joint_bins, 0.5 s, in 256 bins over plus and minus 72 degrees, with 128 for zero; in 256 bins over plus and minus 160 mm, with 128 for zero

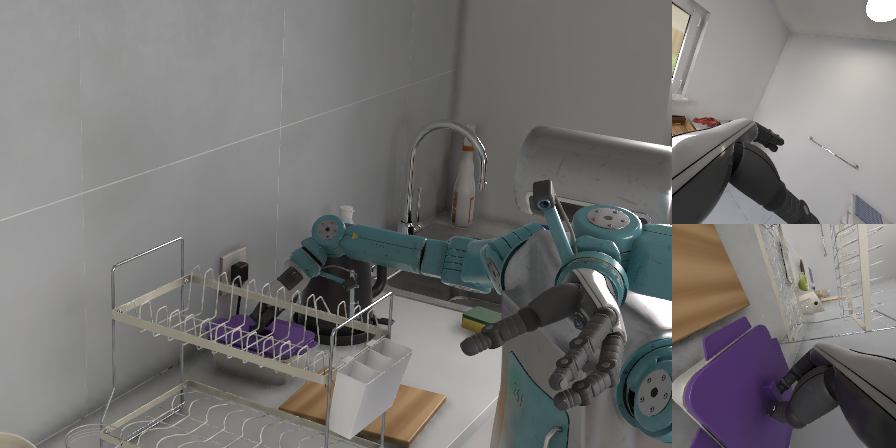R joints -18 64 38 69 -77 63 78, 386 -678 90, 40 -33 -86, 68 74 3, 6, tips 15 29 124, 17 55 126, 7 45 63. L joints 32 130 10 130 -116 92 -20, 387 478 563, 89 30 -34, 27 -95 -13, 96, tips 15 12 123, 21 -106 124, 4 -106 125. Torso joints 327. Base. Camera 750 1255 956, -24 -92 -32, -97 24 5

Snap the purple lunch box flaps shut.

123 131 137 132 127 132 135 113 128 110 128 127 150 128 128 127 134 128 128 128 128 128 128 128 255 128 128 128 128 128 128 128 128 128 128 128 128 128
